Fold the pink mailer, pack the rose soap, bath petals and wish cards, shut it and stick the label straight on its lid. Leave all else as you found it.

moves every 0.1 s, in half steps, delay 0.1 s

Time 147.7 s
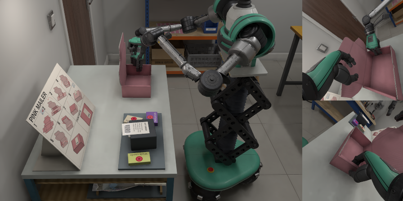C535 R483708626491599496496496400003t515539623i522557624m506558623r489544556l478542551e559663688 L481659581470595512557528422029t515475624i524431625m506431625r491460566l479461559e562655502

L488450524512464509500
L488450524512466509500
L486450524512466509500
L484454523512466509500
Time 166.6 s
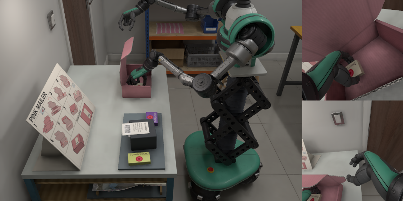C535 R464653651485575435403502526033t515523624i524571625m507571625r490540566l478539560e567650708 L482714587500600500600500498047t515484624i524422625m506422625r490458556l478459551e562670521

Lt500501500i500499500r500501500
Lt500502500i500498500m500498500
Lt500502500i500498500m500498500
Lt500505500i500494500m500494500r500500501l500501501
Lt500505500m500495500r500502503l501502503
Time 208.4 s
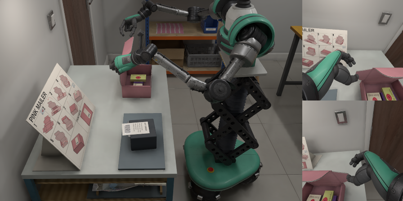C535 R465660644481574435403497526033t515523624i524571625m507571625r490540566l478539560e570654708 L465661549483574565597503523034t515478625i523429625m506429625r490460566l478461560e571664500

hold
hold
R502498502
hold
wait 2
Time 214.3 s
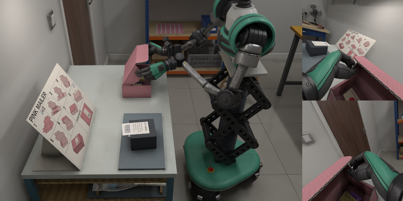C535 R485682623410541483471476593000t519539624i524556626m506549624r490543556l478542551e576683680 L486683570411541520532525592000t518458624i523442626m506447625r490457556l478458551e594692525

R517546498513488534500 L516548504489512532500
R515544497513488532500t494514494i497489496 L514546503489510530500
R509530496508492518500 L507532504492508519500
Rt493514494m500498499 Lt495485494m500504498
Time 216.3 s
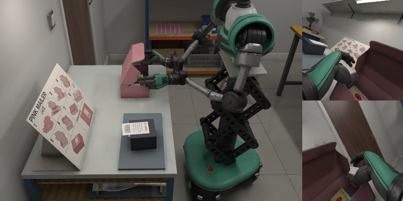C535 R486690623406521475468460586039t516521624i524577625m506574625r490541562l478539557e580682687 L489692570405521522529540587037t515478625i523424625m506428626r490460564l478461556e599691520

Ri500497500r500500501 Ll500500502
hold
Rl501500501 Lr500500501
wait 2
R510500509 L510498494
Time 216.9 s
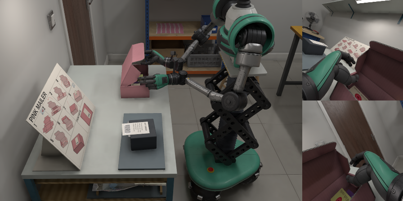C535 R486690624406521475468460586038t515520624i524573625m507573625r490540566l479539560e580682687 L489692570405521522529540587036t515479625i524427625m506427625r490460566l479461560e599691520

R525498516 L525498489
R547496517 L549496491
R565494511e528494529 L567494495
R576496509e530494529 L577496497
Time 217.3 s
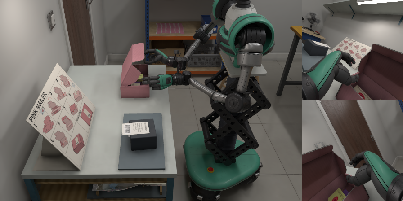C535 R493690626406521475468460586038t515520624i524573625m507573625r490540566l479539560e583682690 L495692568405521522529540587036t515479625i524427625m506427625r490460566l479461560e603691517

R572494510502500500500t500498500i500502500m500502500e529494527 L571494496500498498500
R538494515510502490500 L536484477501496486500
R501490521521502478500t500498500i500503500m500502500 L496470456500496473500t500501500m500499500
R483490523527502473500t500497500i500503500m500502500 L474462443495498466500e489482467
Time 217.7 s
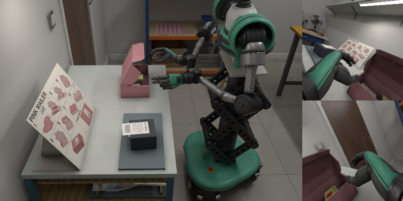C535 R504689629407527476466458584041t515519624i524575625m507575625r490540566l479539560e589680696 L506689565406527520530538588036t515479625i524427625m506427625r490460566l479461560e611689512

R479490522527502473500m500502500 L470456444492500463500t500503500i500498500m500498500e477478464
R481490522529500474500t500497500i500503500m500503500 L463442455489506467500i500497500m500498500e462476467
R482488525529500474500i500502500 L458426468486512470500m500498500e447474472
R482490525530498474500t500496500i500503500m500504500 L455414482481518473500t500505500i500495500m500495500e432474476
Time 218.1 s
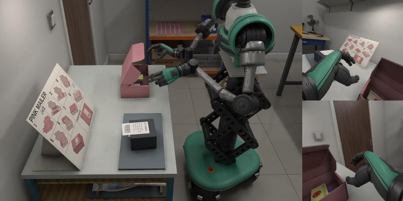C535 R500688634414548484458449575047t515516624i524578625m507578625r490540566l479539560e587676700 L500680554416550520541535584041t515481625i524425625m506425625r490460566l479461560e607685505

R480490524530496474500t500498500m500502500 L450408493481522477500t500502500i500498500m500498500e422470482
R479490522530494474500t500496500i500504500m500504500 L450410503480524479500t500506500i500494500m500494500e417468487
R479490520529494474500t500498500i500502500m500502500 L455418508480526481500t500502500i500498500m500498500
R481492518529492474500t500496500i500504500m500504500 L463432520482528481500t500506500i500495500m500494500
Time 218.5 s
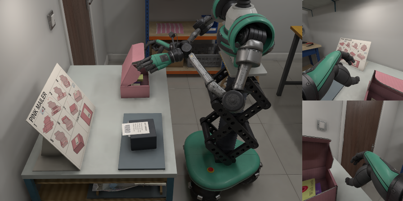C535 R497687639425566495445443561054t515512624i524582625m507582625r490540566l479539560e583671703 L490662554429566524559538572051t515486625i524420625m506420625r490460566l479461560e592679502

R482492516528492476500t500498500i500502500m500502500 L466446531484528480500t500502500i500499500m500499500
R478494516528490476500t500496500i500504500m500504500 L473464545488528479500t500504500i500496500m500496500
R477496513528488476500i500502500m500502500 L477478556490530479500
R477496511527486473500t500496500i500503500m500503500 L482490563495530478500
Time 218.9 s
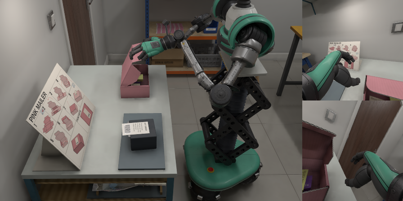C535 R493686643438578505431443545061t515509624i524585625m507585625r490540566l479539560e580667705 L484653561444578529577535554058t515490625i524416625m506416625r490460566l479461560e576673504

R478498507525486473500e474474504 L485496566495530478500
R476498505524486475500t500497500i500503500m500503500 L486500569497530477500
R475500502524484475500 L486500569497530477500e451474536
R475502501521482472500t500497500i500503500m500503500 L487500567497530477500
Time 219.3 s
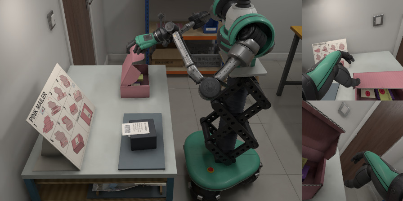C535 R489686645453587515418450527068t515505625i524588625m507588625r490540566l479539560e575662706 L482653575465587535591523534061t515491625i524415625m506415625r490460566l479461560e565669511

R474502498519480471500t500497500i500503500m499503500 L485500564497528477500
R474502498518478473500 L485500564499528475500
R472502496516476475500t500498500i500502500m500502500 L485500564501528476500
R472504496514476474500 L487500565501528476500
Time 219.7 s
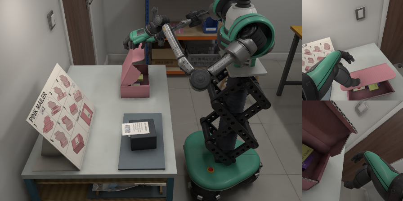C535 R483687645470592523406468506074t515502625i524592625m506591625r490540566l479539560e568658704 L479653591491592539599504512061t515491625i524415625m506415625r490460566l479461560e554661523

R473504494514474474500t500498500i500502500m500502500 L488502563502526474500
R473504494512472474500 L486502560504524472500
R475506494508472473500t500498500i500502500m500502500 L484502560506522473500e467454546
R475506494506472475500 L485502558507520471500e468446540
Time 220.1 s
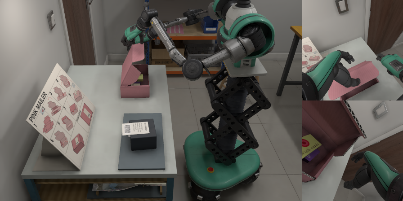C535 R479689644481594527402484487078t515500625i524593625m506593625r490540566l479539560e564655702 L478654602514590540599487495061t515491625i524415625m506415625r490460566l479461560e548656532

R473506492503470476500t500498500i500502500m500502500 L488502553506518473500e473444537
R473506494503468478500 L492500533506510483500e484466525
R473504494501468480500t500498500i500502500m500502500 L497498512
R475506494496468481500
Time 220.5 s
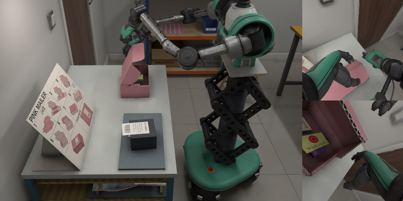C535 R473690642492596527406502466082t515498624i524595626m506595625r490540566l479539560e559652699 L476654612532585541595472484061t515491625i524415625m506415625r490460566l479461560e543646539

R473504494494466482500t500498500i500502500m500502500
R472506496491466484500 L500498500500500500500
R472508496487466485500t500498500i500502500m500502500 L500500500
R474508498484468488500m500502500
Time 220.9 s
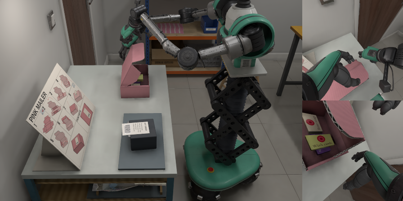C535 R468692641499598522418512444087t515496624i524598625m506597625r490540566l479539560e555651695 L477654611532585541595472485061t515491625i524415625m506415625r490460566l479461560e543646539

R474506496482468490500t500498500i500502500m500503500
R474508496479468491500m500502500
R474508496475472492500
R478508499472484488500
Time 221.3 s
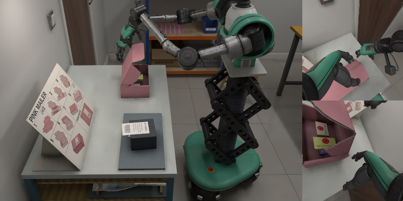C535 R462693640504600509434509425092t515493624i524600625m506600625r490540566l479539560e551650689 L477654611532585541595472485061t515491625i524415625m506415625r490460566l479461560e543646539

R481506502471498483500t500499500i499501500m500501500
R485506503470506479500
R487506501472508479500
R492502498481504485500
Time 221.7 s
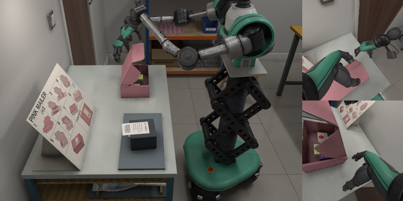C535 R459694639516598487436501423094t514492624i523601625m506601625r490540566l479539560e547649681 L477654611532585541595472485061t515491625i524415625m506415625r490460566l479461560e543646539

R498500500493502494500
hold
hold
hold
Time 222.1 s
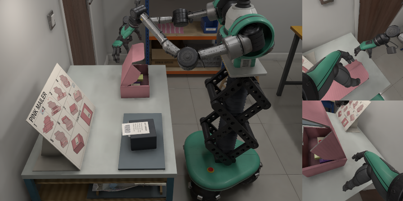C535 R458694639520596481435499424094t514492624i523601625m506601625r490540566l479539560e545647677 L477654611532585541595472485061t515491625i524415625m506415625r490460566l479461560e543646539

hold
R496502501492502492500m500501500
R491504502483504486500
R495504497484504488500e468446431
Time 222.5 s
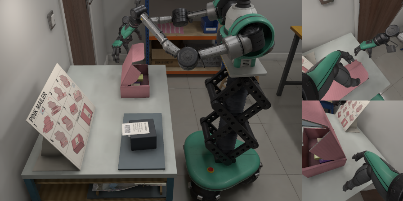C535 R457695639523595478434498425094t514492624i523601625m506601625r490540566l479539560e544646675 L477654611532585541595472485061t515491625i524415625m506415625r490460566l479461560e543646539

R499502496493502494500
hold
hold
R502500502
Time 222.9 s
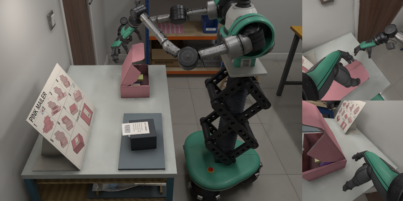C535 R457695638526592472433497426094t514492624i523601625m506602625r490540566l479539560e540639665 L477654611532585541595472485061t515491625i524415625m506415625r490460566l479461560e543646539

hold
R500502498
R501510480e503518503 L500512500
R504522456e507528497 L502528500
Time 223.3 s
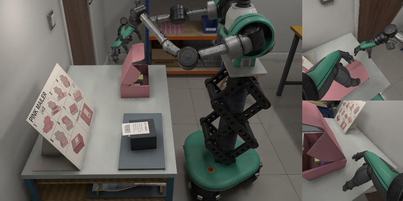C535 R457695638526592472433497426094t514492624i523601625m506602625r490540566l479539560e540639665 L476654611532585541595472485061t515491625i524415625m506415625r490460566l479461560e543646539

R503532441e505528485 L502540500
R504532437e502518474 L500538500
R508530445e507526487 L500536498
R510520457e512532509 L500524498
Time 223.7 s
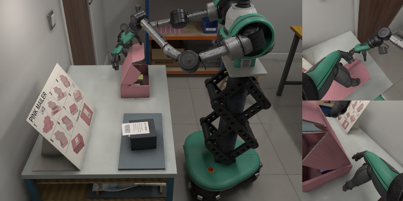C535 R458702625527592473433497426094t514492624i523601625m506602625r490540566l479539560e541645662 L477663611532585541595472484061t515491625i524415625m506415625r490460566l479461560e545651538

R514512474e514536528 L500520500
R517504487e517534535 L502520502500500502500i500501500m500501500
R513498499e514522528 L508520502499500512500t500499500
Re508508512 L520520501499500524500i500502500m500502500
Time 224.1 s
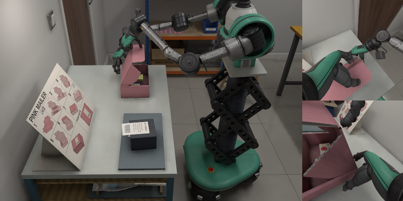C535 R461704622526592473433497426094t514492624i523601625m506602625r490540566l479539560e543651667 L477666611531586541595473484062t515492625i524415625m506415625r490460566l479461560e545652538

R502500498 L529522500499500533500t500497500i500502500
L531522501498502536500t500489499i500505500m500505499r500500497l500500498
L526524502496502536500t501481498i499509499m500509498l501500497
L522524503492500535500t501478497i499511499m500511498r500500497
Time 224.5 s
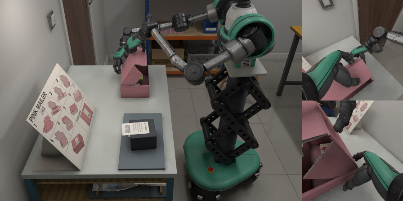C535 R461704621526592472433497426094t514492624i523601625m506602625r490540566l479539560e544652668 L481671611511591540599495484053t516487624i524419625m506419625r490460565l479461558e551661531

L518526502490498535500t499504500i500498500m500498501r500500502l500500502
L518528502488498534500t498509501i501496501m500496502r500500502l500500502
L514526501491498533500t497511501r500500502
L512524501491498533500t498502500i500501500m500501500l500500501
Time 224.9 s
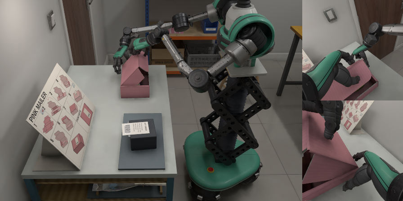C535 R461704622527592472433497426094t514492624i523601625m506602625r490540566l479539560e544652668 L484676612488593533597518484051t516486624i524421625m506420625r490460565l479461559e557667525

L508524500490498535500t498494500
L506524499490498537500t499483498i499506499m500506498r500500498l500500498
Ri501500500 L504522499490500535500t501474495i499511498m500510497r500500497
L502520500492500535500t501474494i499512498m500511497
